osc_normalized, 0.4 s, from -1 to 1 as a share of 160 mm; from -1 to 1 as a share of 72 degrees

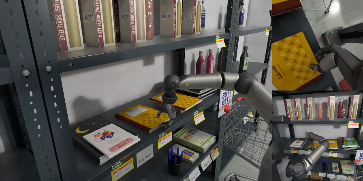R 560 -130 33, 68 18 -71, -68 -18 -71, 27, tips 13 20 104, 18 59 105, 3 59 106, -11 59 102. Base. Camera 57 502 459, 68 -65 -32, -70 -71 -5

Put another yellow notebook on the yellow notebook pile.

[-0.186, 0.009, 0.266, 0.038, -0.240, -0.149, 0.34, 0.000, 0.000, 0.000, 0.000, 0.000, 0.000, 0.000, 0.000, 0.000, 0.000, 0.000, 0.000, 0.000, 0.000, 0.000]
